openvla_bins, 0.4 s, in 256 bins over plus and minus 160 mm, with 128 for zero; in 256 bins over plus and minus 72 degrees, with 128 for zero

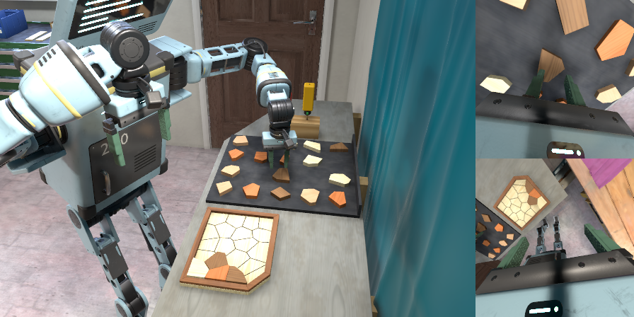R -191 -25 826, 3 83 55, -63 45 -63, 110. L 142 20 1422, 3 83 56, -100 5 -2, 40. Base. Camera 877, -3 -83 -55

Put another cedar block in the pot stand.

128 128 128 128 128 128 255 152 99 193 129 150 143 92 128 128 128
